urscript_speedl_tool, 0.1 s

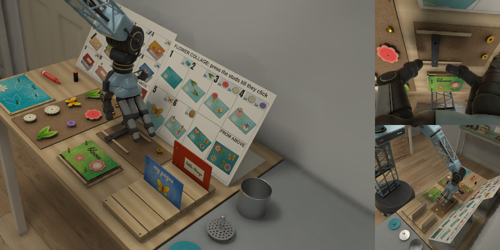R -143 778 1064, -5 99 -12, 70 -4 -71, 53, tips 0 -47 174, 30 125 157, 0 29 160, -30 125 157. Base. Camera 1666, 6 59 81, 100 -10 0

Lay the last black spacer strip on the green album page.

speedl(in_tool([0.026, -0.011, 0.006, -0.01, 0.32, -0.06]), a=5)
rq_move(189)
set_thumb([0.000, 0.034, -0.051])
set_index([0.000, 0.000, 0.000])
set_middle([0.000, -0.020, 0.003])
set_ring([0.000, 0.000, 0.000])
set_base([0.000, 0.000, 0.00])
